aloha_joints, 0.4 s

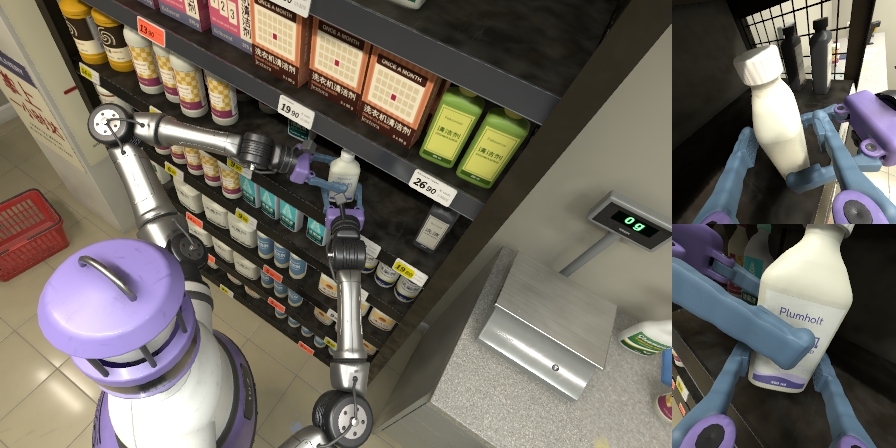R joints 83 -23 -70 61 -108 24 1, 443 395 1240, 16 98 -12, 99 -16 0, 70. L joints 49 121 -31 134 -93 24 35, 435 403 1283, 94 -16 -31, -17 -99 0, 68. Torso joints 273. Camera 205 -209 1997, 22 54 -81, 97 -20 13
[0.862, 2.117, -0.542, 2.331, -1.627, 0.414, 0.612, 0.68, 1.446, -0.410, -1.219, 1.072, -1.884, 0.413, 0.010, 0.70, 0.273]

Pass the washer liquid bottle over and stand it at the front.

[1.135, 2.283, -0.776, 2.413, -1.326, 0.409, 0.302, 0.68, 1.449, -0.411, -1.232, 1.070, -1.886, 0.400, 0.021, 0.67, 0.273]
